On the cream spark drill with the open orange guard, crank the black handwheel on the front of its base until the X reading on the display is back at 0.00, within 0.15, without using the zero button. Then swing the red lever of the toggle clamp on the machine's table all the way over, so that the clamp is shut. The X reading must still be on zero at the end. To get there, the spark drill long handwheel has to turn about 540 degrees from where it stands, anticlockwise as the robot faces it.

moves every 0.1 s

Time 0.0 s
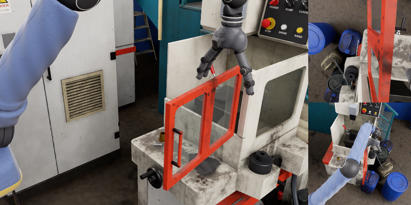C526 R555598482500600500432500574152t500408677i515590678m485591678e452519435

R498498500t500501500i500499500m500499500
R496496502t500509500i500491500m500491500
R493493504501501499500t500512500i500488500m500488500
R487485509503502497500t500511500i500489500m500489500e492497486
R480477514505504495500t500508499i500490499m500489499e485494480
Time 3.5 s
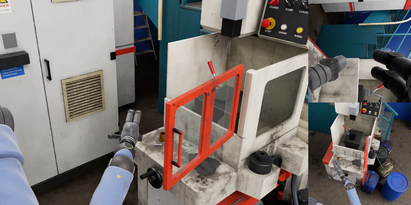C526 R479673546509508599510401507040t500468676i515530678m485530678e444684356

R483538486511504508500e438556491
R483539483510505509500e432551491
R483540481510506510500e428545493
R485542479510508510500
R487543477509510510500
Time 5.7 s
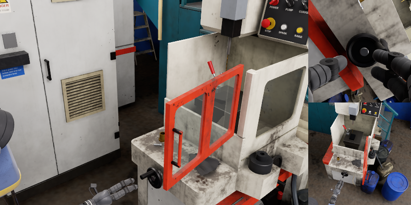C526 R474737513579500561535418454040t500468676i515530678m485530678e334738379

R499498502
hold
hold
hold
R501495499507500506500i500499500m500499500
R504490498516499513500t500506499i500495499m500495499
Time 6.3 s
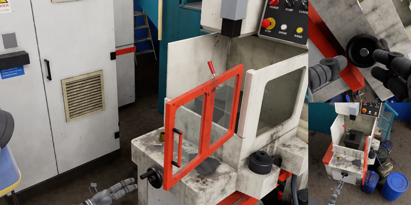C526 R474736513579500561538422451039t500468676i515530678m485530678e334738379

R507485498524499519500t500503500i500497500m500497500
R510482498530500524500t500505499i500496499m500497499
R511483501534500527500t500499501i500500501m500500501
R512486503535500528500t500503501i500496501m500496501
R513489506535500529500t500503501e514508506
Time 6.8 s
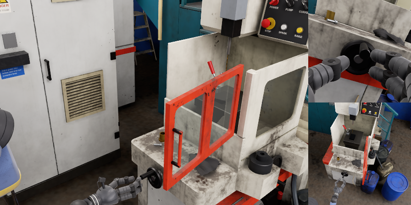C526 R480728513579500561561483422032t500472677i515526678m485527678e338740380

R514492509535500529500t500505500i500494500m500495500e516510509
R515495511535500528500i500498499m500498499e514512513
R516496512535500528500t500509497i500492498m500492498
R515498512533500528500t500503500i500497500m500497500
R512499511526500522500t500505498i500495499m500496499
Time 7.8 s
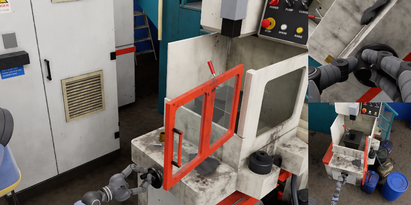C526 R491726520579500562537579452006t500486674i515513676m485516676e348749391

R497500504492500493500
R494501507484500486500
R492504511475500479500i500488495
R490506513468500475500
R490509513466500473500e502501501
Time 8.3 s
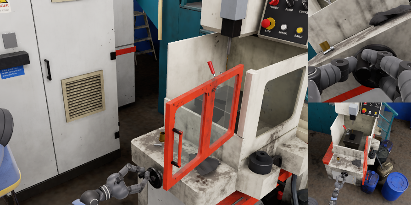C526 R488727524579500561555544429005t500486674i515512677m485515677e347750393

R491512512466500472500e502500499
R493514510466500472500
R495516508465500472500
R497518506464499472500
R499520503463499471500
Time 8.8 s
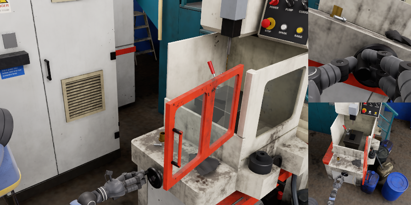C526 R485734528579500561557462427005t500486674i515512676m485515677e348750392

R501520500463500470500
R504519497463500470500
R506519494462500469500
R509516490460500468500e522490480
R511513488460501468500e524488479
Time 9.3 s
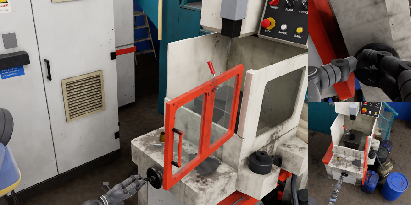C526 R486744526579500562515403480005t500486674i515512676m485515677e355747385

R513509486460501467500e525486478
R514505484459500467500e526485477
R515500483459500467500e527484477
R515496483460501467500e527482477
R514491484460501467500e528481478
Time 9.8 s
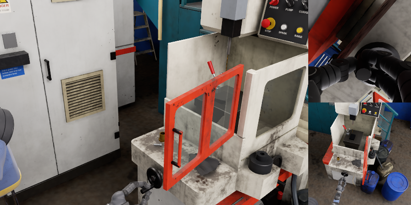C526 R492748519578500562463420547005t500486674i515512676m485515677e368738373

R513486485460501467500
R511482487460500467500
R509479490460500467500t500517492m500484493
R505477494461501467500
R503476497462501467500
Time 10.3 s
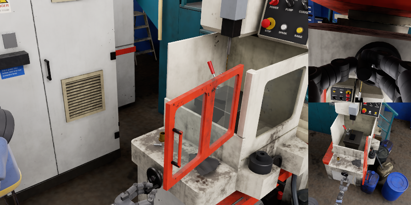C526 R498740512579500562439516578005t500486674i515512676m485515677e381728362

R500476500462500469500
R497476503463500470500
R495479506468500472500
R495483507476500478500
R495488506484500486500t500509497i500494498m500491497
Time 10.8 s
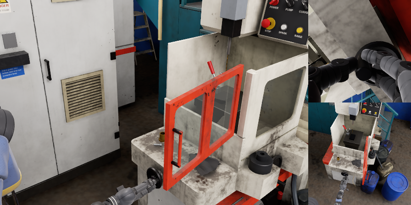C526 R497732512579500561463580547005t500487674i515512676m485516677e389723359

Rt500501500i500499500m500499500
Rt500499500i500501500m500501500
Rt500498500i500503500m500502500
Rt500497500i500505500m500502500
Rm500502500
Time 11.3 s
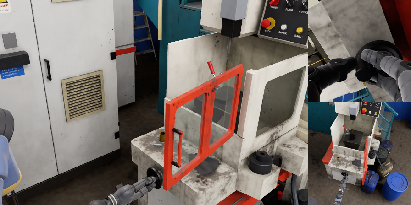C526 R497730513579500561470587538009t500484675i515512676m485519677e390724359

Ri500505501
Rt500500499i500505501
Rm500499500
hold
R499499500
Ri500499500
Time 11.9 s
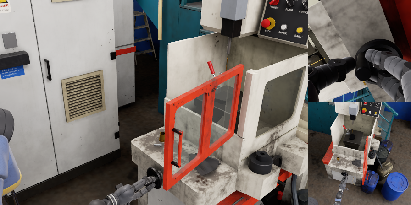C526 R497730513579500561470587539013t500483674i515518677m485519677e390724359

hold
Rt500497501i500502500m500501500
Rt500497502i500502501
Rt500497502i500502501
R498498500t500497501i500502501m500502500
hold
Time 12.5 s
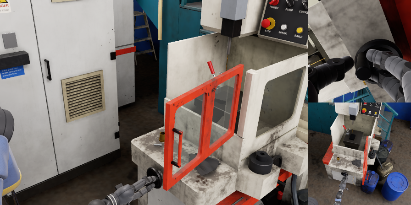C526 R496730513579500561470587539019t500479676i515520678m485521677e390724359

R499499500
Ri500501500
hold
R499499500506500505500
R500500499515500512500e500498498
R501501499525500520500
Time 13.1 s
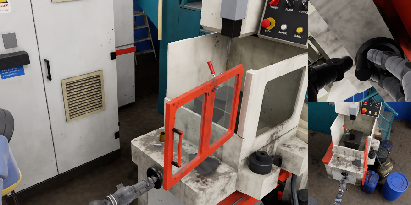C526 R497730513579500561460575552021t500478676i515521678m485521678e389724359

R501502499532500526500
R500502499535500529500t500499500
R499501499536500530500
R499500500537500530500
R499500500537500529500e489505503
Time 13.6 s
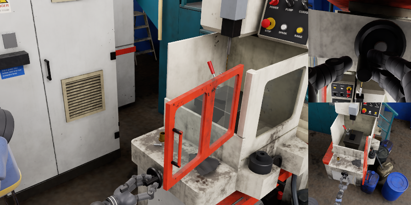C526 R497731513579500561439497579022t500477676i515521678m485522678e383727361

R499500500536500529500
R499501501536500530500
R499500501536500530500
R498499501536500529500e490505504
R498500501536500529500
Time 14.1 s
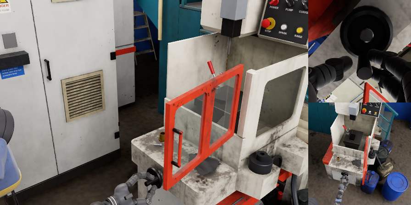C526 R497732513579500561463420547022t500477676i515521678m485522678e376731365

R498500502536500529500
R499499501536500529500
R498499501536500530500
R498499502537500530500e490505505
R498498502537500529500
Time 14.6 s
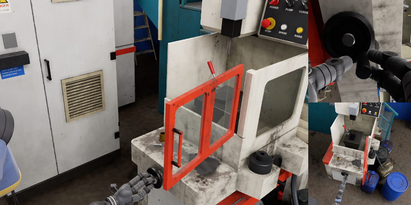C526 R496732514579500561516404479022t500477676i515521678m485522678e369735369

R499498501536500529500
R499498501536500530500
R498498501536500529500
R498498501536500529500e490505506
R499497501537500529500
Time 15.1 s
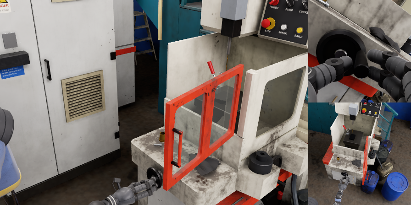C526 R496732514579500561556460427022t500477676i515521678m485522678e362739374

R499497501537500530500
R499497501536500530500e492504506
R499497501536500529500
R500498500536500529500
R500498500536500529500e492504507
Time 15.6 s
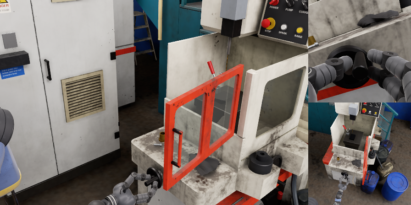C526 R496731514579500561556540428022t500477676i515521678m485522678e357743379

R500497500532500526500
R499498500525500520500t500505499i500496499m500496499
R499499500516500513500t500502500i500497500m500498500
R499499500t500503501i500496501m500497501
Rt500498501i500496501m500497501
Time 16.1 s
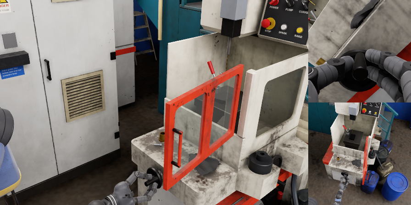C526 R496731514579500562537580452017t500479676i515518678m485519678e354744382

Ri500495500m500496500
Ri500494500m500495500
Ri500494500m500495500
Ri500494500m500495500
Ri500498500m500495500
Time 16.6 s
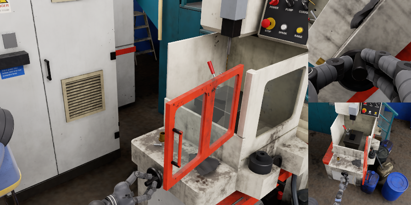C526 R496731513579500562537579452012t500477677i515511679m485512679e354744382

Rm500498500
Rt500508498i500493497m500495498
Rt500516494i500487494m500489495
Rt500522490i500482491m500483492
R498497502496500497500t500520491
R496495503489500491500i500483492m500483492
R494492506480500483500i500483493
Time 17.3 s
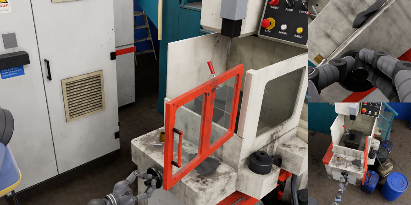C526 R496729514579500561544569443005t500482675i515508677m485511678e354744382

R491491509472500477500e507499497
R489491511468500473500e508499497
R488494513466499472500
R488497514466499472500
R488500514466500472500
